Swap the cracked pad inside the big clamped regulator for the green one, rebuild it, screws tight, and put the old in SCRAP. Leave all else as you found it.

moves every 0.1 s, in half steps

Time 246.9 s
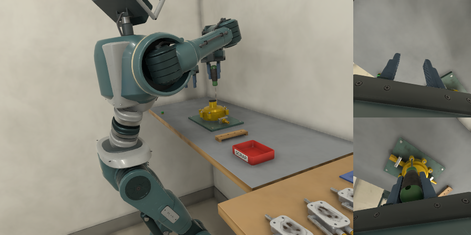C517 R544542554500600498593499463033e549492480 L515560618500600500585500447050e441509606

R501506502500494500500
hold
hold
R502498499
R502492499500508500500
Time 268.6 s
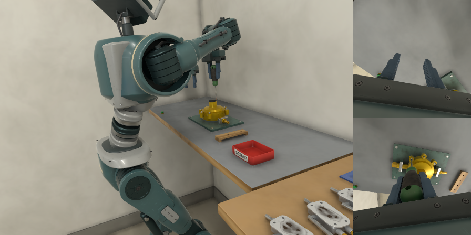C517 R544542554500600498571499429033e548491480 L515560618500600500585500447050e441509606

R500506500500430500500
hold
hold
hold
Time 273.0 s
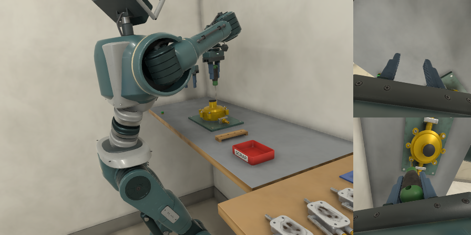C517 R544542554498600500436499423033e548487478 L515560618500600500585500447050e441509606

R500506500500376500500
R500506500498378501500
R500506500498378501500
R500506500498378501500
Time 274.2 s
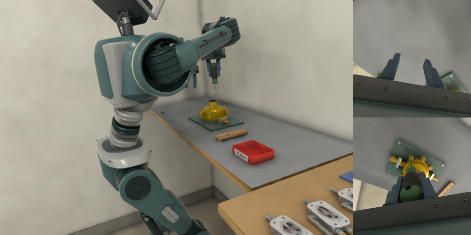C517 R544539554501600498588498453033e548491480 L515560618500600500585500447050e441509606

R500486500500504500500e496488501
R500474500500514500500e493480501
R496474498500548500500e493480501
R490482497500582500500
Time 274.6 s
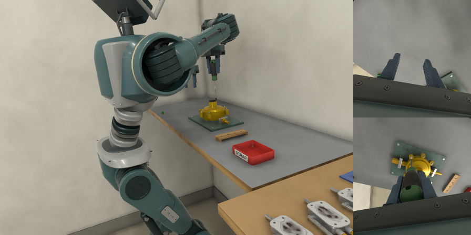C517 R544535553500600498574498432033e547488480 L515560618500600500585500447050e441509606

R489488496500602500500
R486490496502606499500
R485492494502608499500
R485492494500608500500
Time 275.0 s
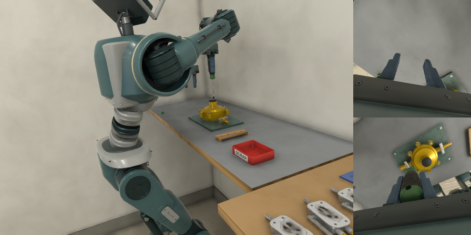C517 R541533552499600499504499400033e547485478 L515560618500600500585500447050e441509606

R485494494500606500500
R482496494500606500500
R481496492502608499500e499474486
R481496492502608499500e496470485
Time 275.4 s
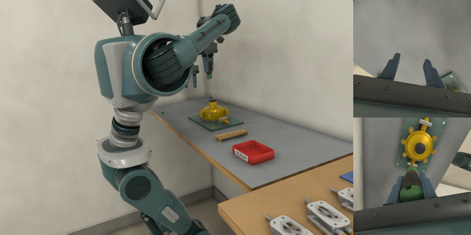C517 R537532551498600500439499421033e547480476 L515560618500600500585500447050e441509606

R481496492500608500500e494472489
R481498492500608500500
R479500493500608500500
R479500493500606500500
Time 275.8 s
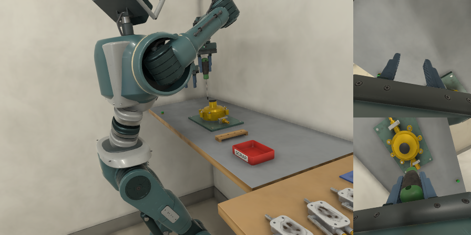C517 R533532549499600502400499500033e546475474 L515560618500600500585500447050e441509606

R481500492500608500500
R481500492502608499500
R481502492502608499500e477464493
R481504492500608500500e472464497
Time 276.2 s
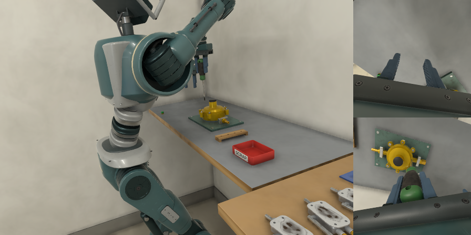C517 R528532547501600503431499572033e542468473 L515560618500600500585500447050e441509606

R484504492500608500500
R485504494500606500500
R485506494500606500500
R487508493500606500500
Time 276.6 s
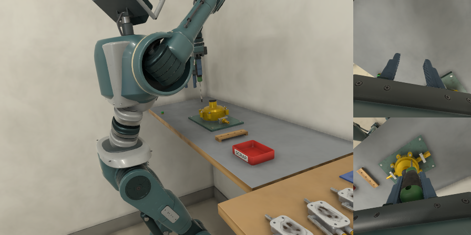C517 R525534546502600501503499600033e536462473 L515560618500600500585500447050e441509606

R488508494500606500500
R489512496500600500500
R493518498500572500500
R497520500500540500500e501506504
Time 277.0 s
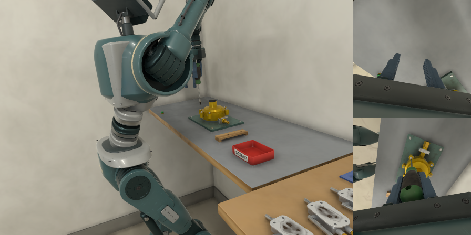C517 R523537545502600500561499579033e530458474 L515560618500600500585500447050e441509606

R499512498500518500500e508510501
hold
hold
hold
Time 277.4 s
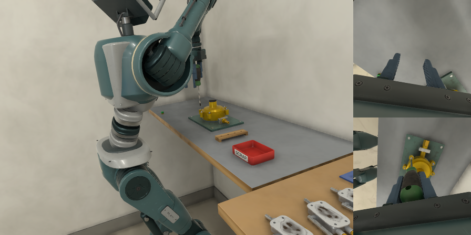C517 R523538545502600500565499576033e531459474 L515560618500600500585500447050e441509606

R500506500
R500512500
R498518501
R498518501
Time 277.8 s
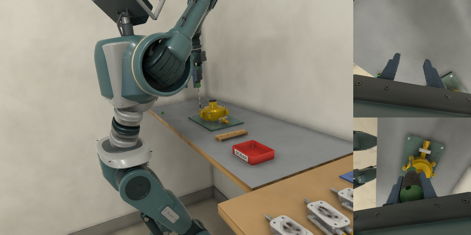C517 R523540545502600500565499576033e531460475 L515560618500600500585500447050e441509606

R500518500
R502514499500492500500
R500508500500450500500
R500510500500406500500
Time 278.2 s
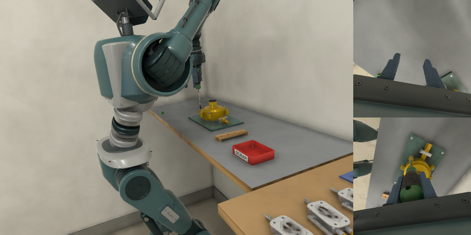C517 R523542545503600500544498590033e532462475 L515560618500600500585500447050e441509606

R501510502500384500500
R501510502500380500500
R501510502500378500500
R501510502500378500500
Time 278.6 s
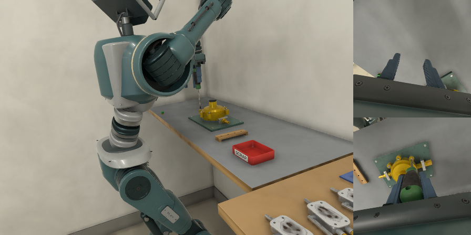C517 R523542545502600502469499595033e540468474 L515560618500600500585500447050e441509606

R501510502500378500500
R501510502500378500500
R501510502501378502500
R501510502501378502500e521530501
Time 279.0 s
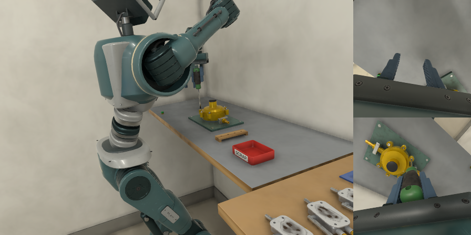C517 R523542545500600502403499524033e546475474 L515560618500600500585500447050e441509606

R500510500501380502500
R500508500500380500500
R500508500500378500500
R500508500498378501500
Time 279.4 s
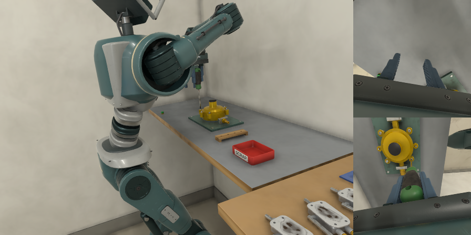C517 R522542545499600501421499439032e549480474 L515560618500600500585500447050e441509606

R503508500498380501500
R503508500498380501500
R502508499498378501500e505520503
R502508499500378500500
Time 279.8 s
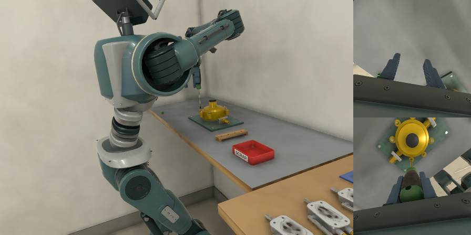C517 R522542545499600499498499400032e550485475 L515560618500600500585500447050e441509606

R502508499500378500500
R503508500498380501500
R503508500498378501500
R501508502500378500500
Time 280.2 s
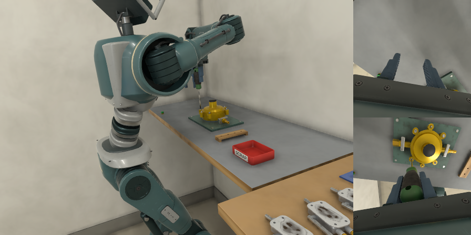C517 R523542545500600498577499436032e551489476 L515560618500600500585500447050e441509606

R501508502500378500500
R501508502500388500500
R503508500500430500500
R501508502500474500500
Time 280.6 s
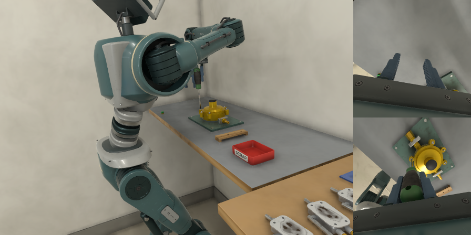C517 R523542545501600498600499495032e551492477 L515560618500600500585500447050e441509606

hold
hold
R500498500
R500492500502506499500
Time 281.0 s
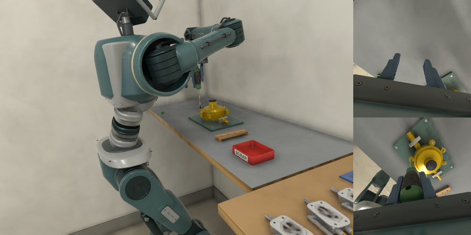C517 R523542545501600498600499495032e551492477 L515560618500600500585500447050e441509606

R500490500502546499500
R500494500500590500500e494480499
R500498500500610500500
R500500500502614499500
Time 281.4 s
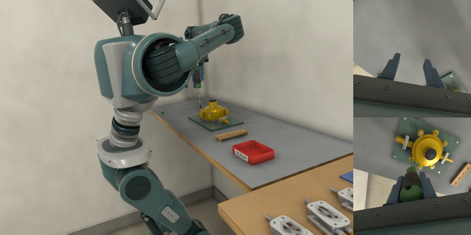C517 R523541545500600498576498435032e551489476 L515560618500600500585500447050e441509606

R500500500502614499500
R500498500501616502500
R500498500501614502500
R500500500502614499500
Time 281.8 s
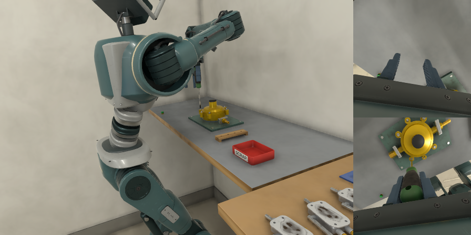C517 R523541545498600499501499400032e550486475 L515560618500600500585500447050e441509606

R500500500502616499500
R498500501500616500500e492474496
R500500500500614500500
R500500500502612499500
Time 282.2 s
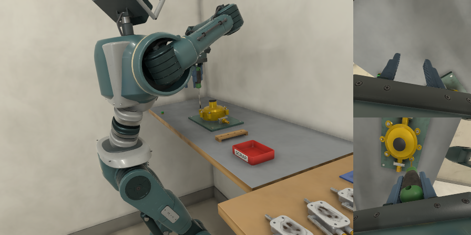C517 R523541545498600500425499434032e549481474 L515560618500600500585500447050e441509606

R500498500502614499500
R500498500500616500500
R500500500500614500500
R501500502502614499500e482468496
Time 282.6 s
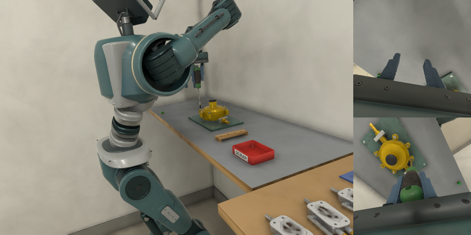C517 R523541545499600502401499513032e547476473 L515560618500600500585500447050e441509606

R500500500502616499500
R500500500500616500500
R500500500500614500500
R500498500502614499500
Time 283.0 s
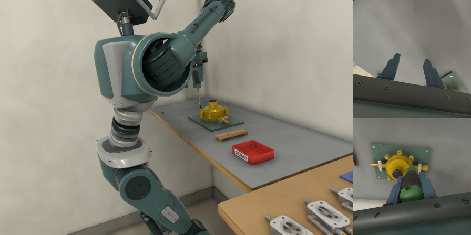C517 R523541545501600502437499577032e542470473 L515560618500600500585500447050e441509606

R500498500502614499500e468466502
R502500499500606500500
R500508500500566500500
R500514500500516500500
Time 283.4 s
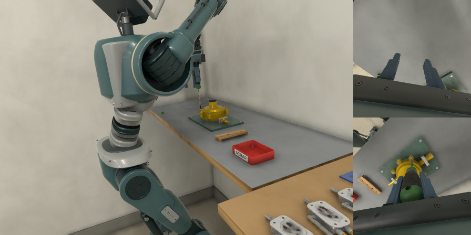C517 R523542545502600501503499600032e537464474 L515560618500600500585500447050e441509606

R500510500500456500500
R500506500500410500500
R500506500500388500500
R501506502498384501500
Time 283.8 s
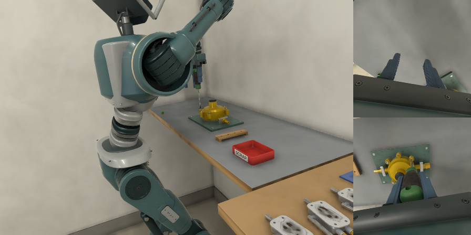C517 R523542545502600502442499582032e541468474 L515560618500600500585500447050e441509606

R501506502498382501500
R500506500500384503500
R500506500501382502500e522530498
R500506500500382500500
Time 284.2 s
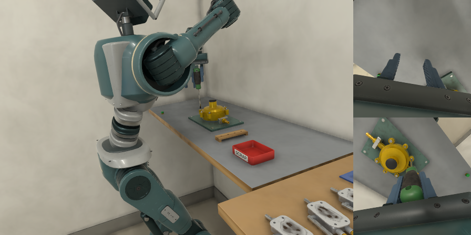C517 R523542545500600502401499510032e546475474 L515560618500600500585500447050e441509606

R500506500498382501500
R500506500498384501500
R502506499500382503500
R502506499500382503500
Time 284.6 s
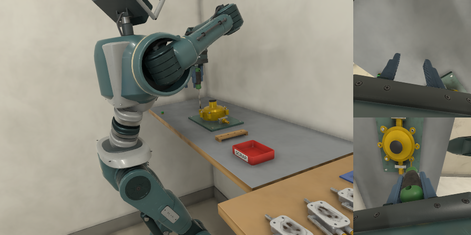C517 R522542545498600500427499431032e549481474 L515560618500600500585500447050e441509606

R502506499498384501500e508522504
R500506500498384501500
R500506500498382501500
R502506499498382501500
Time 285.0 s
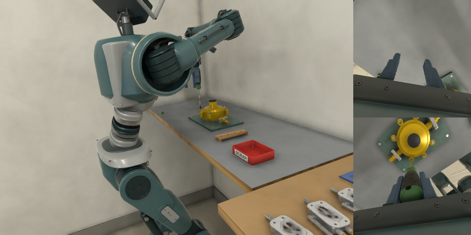C517 R522542545499600498504499400032e550485476 L515560618500600500585500447050e441509606

R502506499498382501500
R502506499498384501500
R503506500498384501500
R503506500498384501500
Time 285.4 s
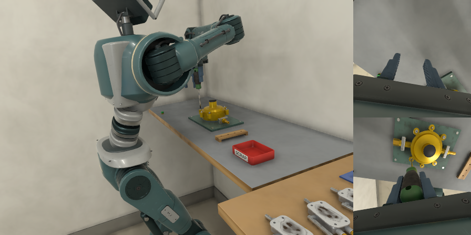C517 R523542545500600498578498438032e551489476 L515560618500600500585500447050e441509606

R503506500498384501500e501510502
R502506499500390500500
R500506500500430500500
hold
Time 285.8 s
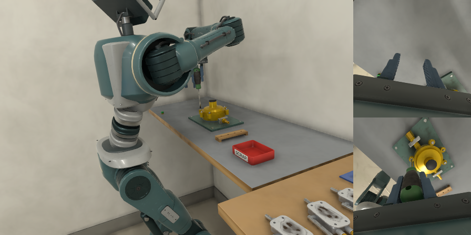C517 R523542545502600498600498495032e551491477 L515560618500600500585500447050e441509606

R501506502500494500500
hold
hold
R501498502
R501492502500506500500
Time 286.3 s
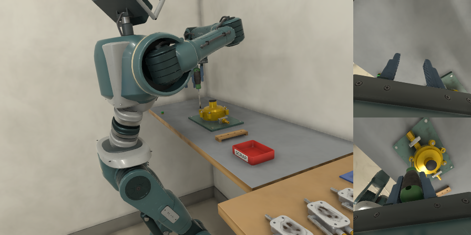C517 R523542545502600498600498495032e551491477 L515560618500600500585500447050e441509606

R500490500500546500500
R500494500502590499500
R500500500502610499500
R500500500500614500500
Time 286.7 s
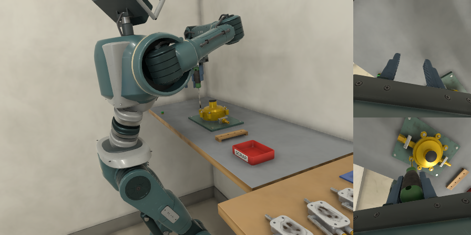C517 R523541545501600498583498444032e551489477 L515560618500600500585500447050e441509606

R500498500500614500500
R500500500503614500500
R500500500502616499500e498478491
R500500500500614500500
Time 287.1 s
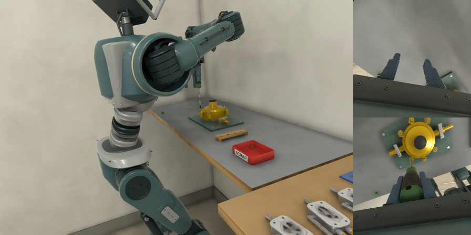C517 R523541545499600498522499402032e550486475 L515560618500600500585500447050e441509606

R500500500500614500500
R500500500502614499500
R500498500502616499500
R500498500502614499500
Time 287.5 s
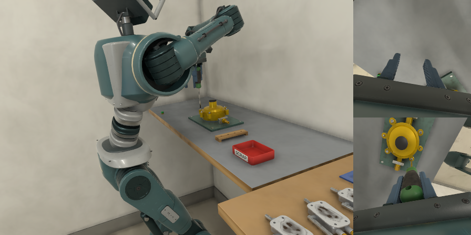C517 R523541545498600500432499426032e549481474 L515560618500600500585500447050e441509606

R500500500500614500500e488470494
R500500500500614500500
R500498503502614499500
R501498502502614499500
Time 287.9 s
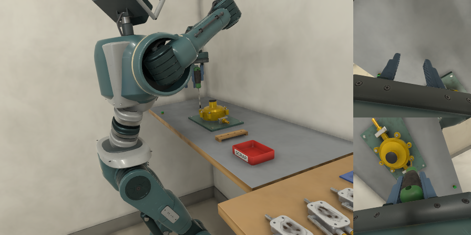C517 R523541545499600502400499503032e546475473 L515560618500600500585500447050e441509606

R500500500500614500500
R500500500500614500500
R500500500502614499500
R500500500502614499500e470466501
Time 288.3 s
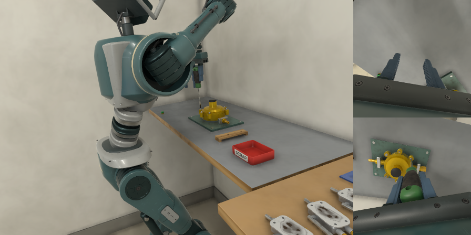C517 R523541545501600502437499577032e542470473 L515560618500600500585500447050e441509606

R502500499500614500500
R500500500500606500500
R500506500500566500500
R500512500500516500500
